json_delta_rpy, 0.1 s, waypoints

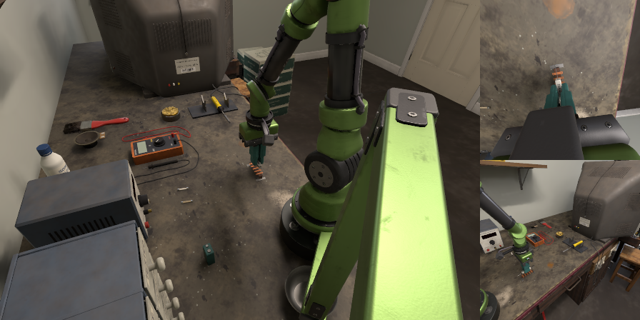R 205 -138 52, 0 0 -100, -70 -71 0, 9. Camera 14 423 555, 30 -70 -65, -92 -40 0

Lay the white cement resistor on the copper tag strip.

{"arm": {"position": {"x": 0.1, "y": -0.2, "z": -17.0}, "rotation": {"roll": 0.0, "pitch": -0.1, "yaw": 0.8}, "grip": 0.00}}
